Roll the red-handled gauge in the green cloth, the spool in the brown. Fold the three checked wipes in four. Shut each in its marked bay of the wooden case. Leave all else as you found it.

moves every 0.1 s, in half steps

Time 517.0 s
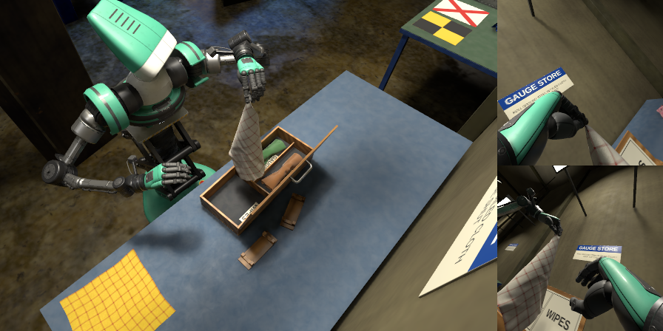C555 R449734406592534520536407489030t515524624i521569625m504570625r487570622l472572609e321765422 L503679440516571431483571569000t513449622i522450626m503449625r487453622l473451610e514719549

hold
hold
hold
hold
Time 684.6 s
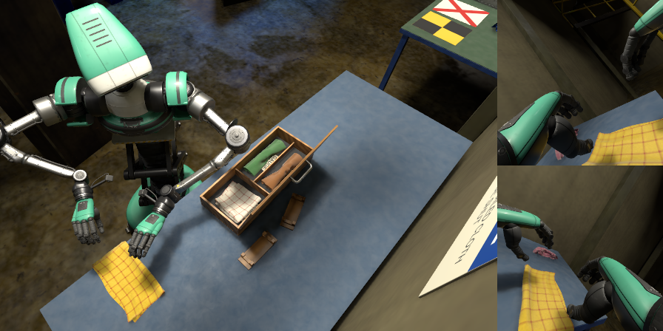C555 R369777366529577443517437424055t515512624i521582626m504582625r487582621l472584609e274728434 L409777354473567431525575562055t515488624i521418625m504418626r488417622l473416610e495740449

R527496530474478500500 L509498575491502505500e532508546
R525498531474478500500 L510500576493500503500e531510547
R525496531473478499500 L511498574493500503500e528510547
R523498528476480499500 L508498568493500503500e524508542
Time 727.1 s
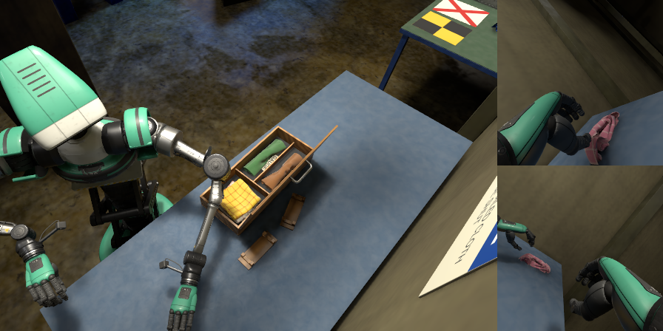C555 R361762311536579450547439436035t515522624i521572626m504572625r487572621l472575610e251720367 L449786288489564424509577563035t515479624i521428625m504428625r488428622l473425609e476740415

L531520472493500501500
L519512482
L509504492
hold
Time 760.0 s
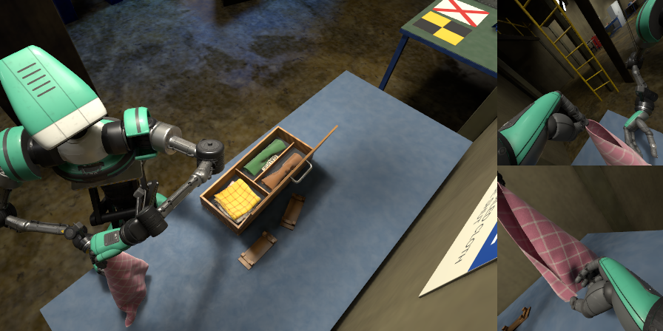C555 R394789343597524500500500400027t515526625i521568625m504567625r487568621l472571610e265782385 L403723330467594490590534527000t513453623i523453625m504454625r488453622l473451609e472715409

R500498500
hold
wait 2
R503500500
R506500501
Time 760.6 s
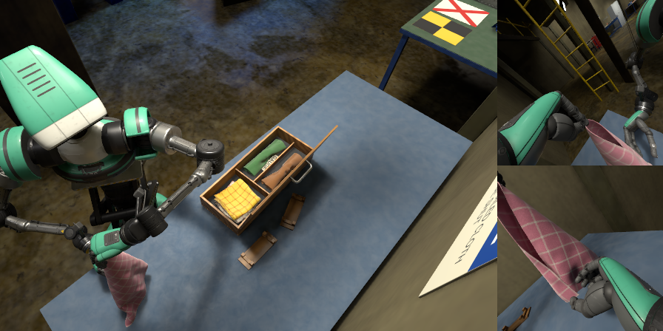C555 R394789343597524500500500400027t515526625i521568625m504567625r487568621l472571610e266783385 L403723330467594490590534527000t513453623i523453625m504454625r488453622l473451609e472715409

R511500501
R516500500
R521500501
R524502501
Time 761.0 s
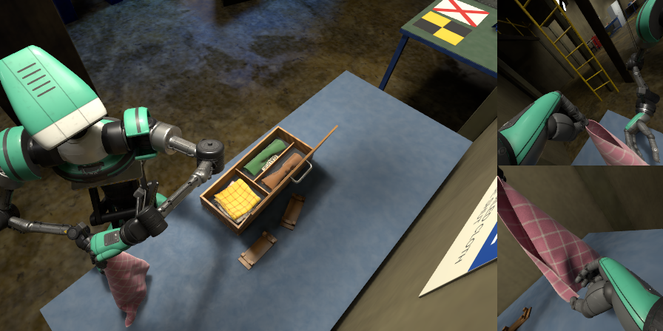C555 R397789343597524500500500400027t515526625i521568625m504567625r487568621l472571610e269784384 L403723330468594490590534527000t513453623i523453625m504454625r488453622l473451609e472715409

R527502501
R525502503
R523502502
R520502502
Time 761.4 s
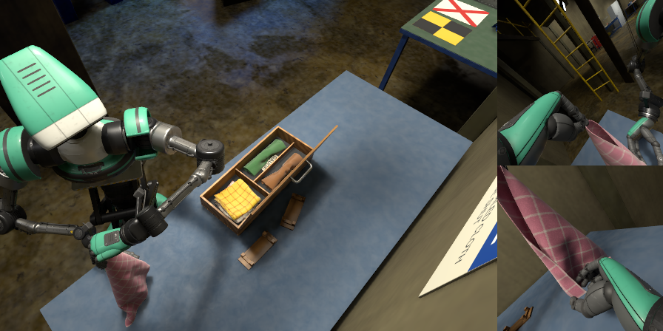C555 R402790343597524500501500400027t515526625i521568625m504567625r487568621l472571610e274787384 L403723330468594490590534527000t513453623i523453625m504454625r488453622l473451609e472715409

R514502501
R508500501
hold
hold
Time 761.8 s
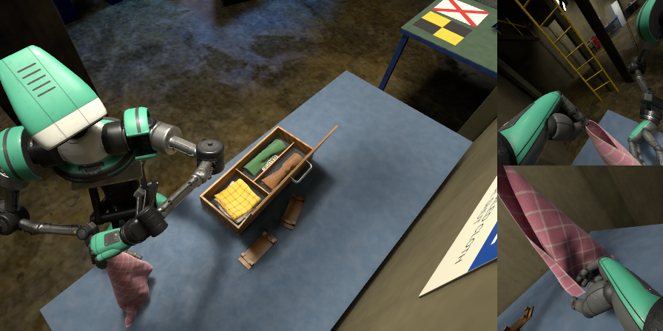C555 R404790343597524500500500400027t515526625i521568625m504567625r487568621l472571610e276788384 L403723330467594490590534527000t513453623i523453625m504454625r488453622l473451609e472715409

hold
hold
hold
hold
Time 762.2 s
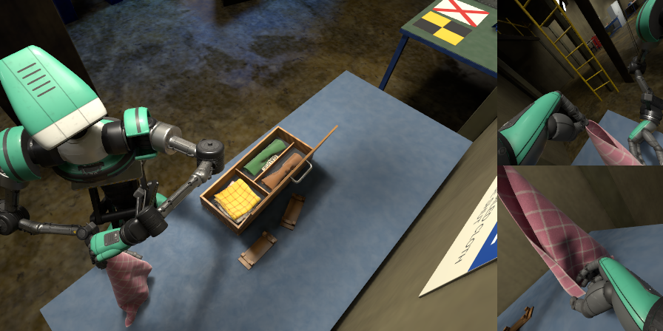C555 R404790343597524500500500400027t515526625i521568625m504567625r487568621l472571610e276788384 L403723330467594490590534527000t513453623i523453625m504454625r488453622l473451609e472715409

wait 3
R504500502
R510500502
R515500503e512500493
R515500503e512500490
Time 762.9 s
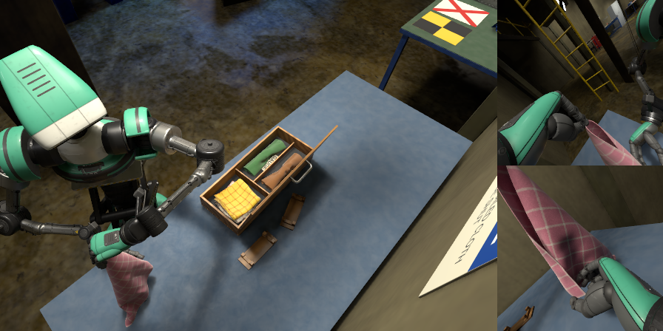C555 R406790344597524500500500400027t515526625i521568625m504567625r487568621l472571610e277788383 L403723330467594490590534527000t513453623i523453625m504454625r488453622l473451609e472715409

R513502503e511502494
R508502501e509504498 L498500501
Re506502501
R503498500
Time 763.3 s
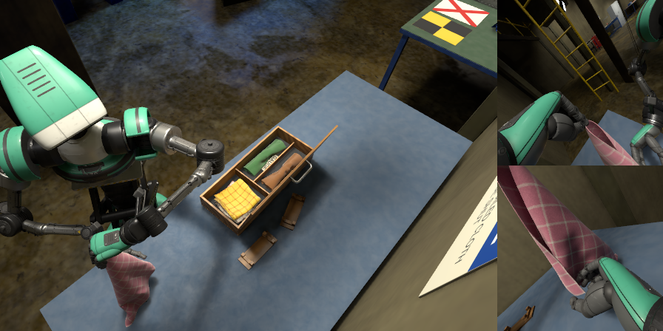C555 R408790344597524500500500400027t515526625i521568625m504567625r487568621l472571610e279788382 L403723330467594490590534527000t513453623i523453625m504454625r488453622l473451609e472715409

hold
R500500500
hold
Rt500506500i500496500m500495500r500495500l500495500
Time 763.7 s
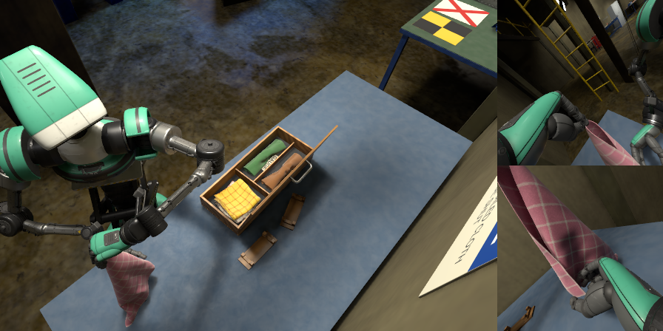C555 R408790344597524500500500400027t515526625i521568625m504567625r487568621l472571610e279788383 L403723330467594490590534527000t513453623i523453625m504454625r488453622l473451609e472715409

hold
R502500499i500496500m500495500r500495500l500494500
Rt500505500i500495500m500495500r500495500l500494499
R502498496t500505500m500495500r500495500l500494500
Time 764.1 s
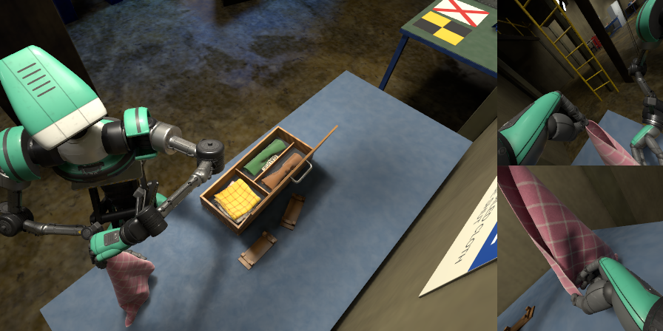C555 R408790344597524500500500400014t515533625i521562625m504561625r487562621l472563609e280788383 L403723330467594490590534527000t513453623i523453625m504454625r488453622l473451609e472715409

Rt500505500i500495500m500495500r500495500l500494500
R500500497t500505500i500495500m500495500r500495500l501495500
R502500499t500505500i500495500m500495500r500495500l501494500
R502500499t500505500i500495500m500495500r500495500l500494500
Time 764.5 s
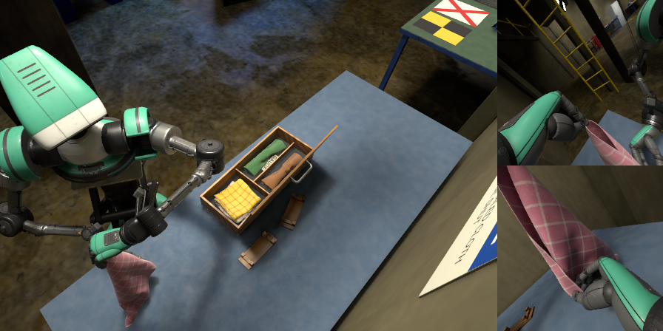C555 R409790343597524500500500400002t515539625i521556625m504555625r487555622l473556610e280788382 L403723330467594490590534527000t513453623i523453625m504454625r488453622l473451609e472715409

Rt500505500i500495500m500495500r500495500l500495500
R500500497t500506500i500495500m500495500r500495500l500494500
Rt500506500i500494500m500495500r500495500
Rt500507499i500493499m500495500r500495500
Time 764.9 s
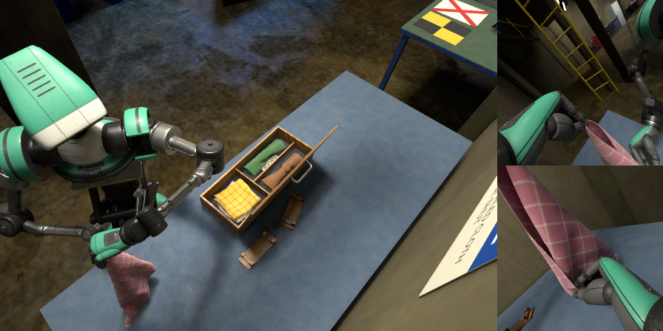C555 R409791342597524500500500400000t515540626i521554627m504550626r487550622l472550610e280788382 L403723330467594490590534527000t513453623i523453625m504454625r488453622l473451609e472715409

Rt500508497m501497499
Rt501518494i499489496m501494497
Rt502526490i498485494m501492496
Rt502527490i498485494
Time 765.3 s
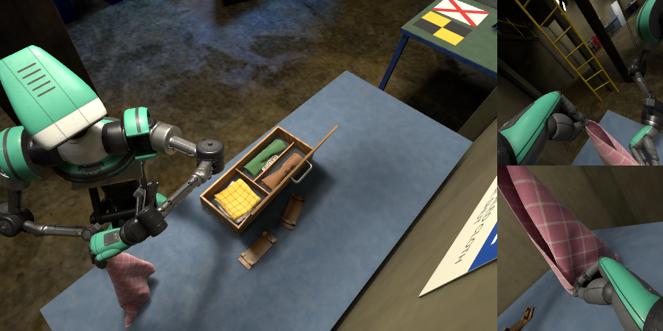C555 R409790342597524500500500400000t516543625i521553626m504547626r487547622l472549610e280788382 L403723330467594490590534527000t513453623i523453625m504454625r488453622l473451609e472715409

hold
hold
hold
hold
hold
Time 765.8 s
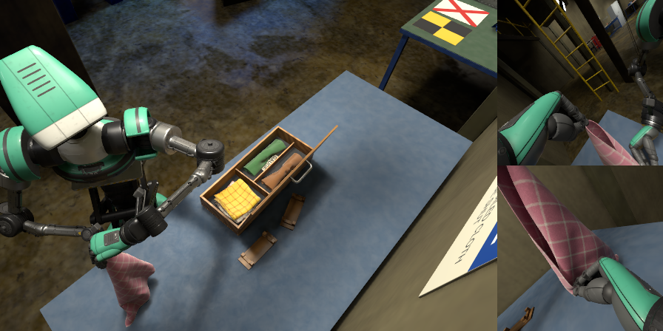C555 R409791342597524500500500400000t516544625i522553627m504547625r487547622l472549610e280788382 L403723330467594490590534527000t513453623i523453625m504454625r488453622l473451609e472715409

hold
hold
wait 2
L503500497
R497498497500500503500 L505500493498498501500
